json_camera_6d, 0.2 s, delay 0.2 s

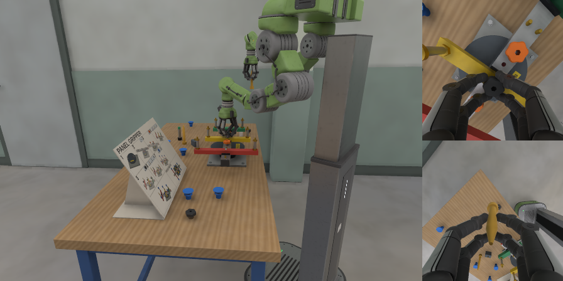R 267 -423 1802, 2 94 33, 71 22 -67, 10, tips 19 -13 147, 18 13 147, -18 6 144, -18 -6 144. L 88 -33 1405, 2 94 34, 88 -18 44, 12, tips 23 12 144, 18 -16 145, -18 -7 143, -18 12 144. Base. Camera 572, -2 -94 -33
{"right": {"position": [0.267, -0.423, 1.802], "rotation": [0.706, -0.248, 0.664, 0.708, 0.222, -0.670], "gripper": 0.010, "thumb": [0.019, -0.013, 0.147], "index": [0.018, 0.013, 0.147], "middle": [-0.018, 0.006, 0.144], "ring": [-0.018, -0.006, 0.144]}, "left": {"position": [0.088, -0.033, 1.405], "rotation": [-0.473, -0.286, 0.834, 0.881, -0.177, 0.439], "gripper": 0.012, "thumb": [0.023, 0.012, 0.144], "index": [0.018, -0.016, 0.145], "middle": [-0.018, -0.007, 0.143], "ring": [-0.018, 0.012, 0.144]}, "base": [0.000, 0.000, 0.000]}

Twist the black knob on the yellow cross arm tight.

{"right": {"position": [0.267, -0.423, 1.803], "rotation": [0.706, -0.248, 0.664, 0.708, 0.222, -0.670], "gripper": 0.000, "thumb": [0.019, -0.001, 0.142], "index": [0.019, -0.005, 0.139], "middle": [-0.018, -0.003, 0.140], "ring": [-0.018, 0.004, 0.140]}, "left": {"position": [0.088, -0.034, 1.406], "rotation": [-0.464, -0.285, 0.839, 0.886, -0.174, 0.431], "gripper": 0.042, "thumb": [0.018, 0.031, 0.147], "index": [0.018, -0.029, 0.147], "middle": [-0.018, -0.032, 0.148], "ring": [-0.018, 0.031, 0.147]}, "base": [0.000, 0.000, 0.000]}
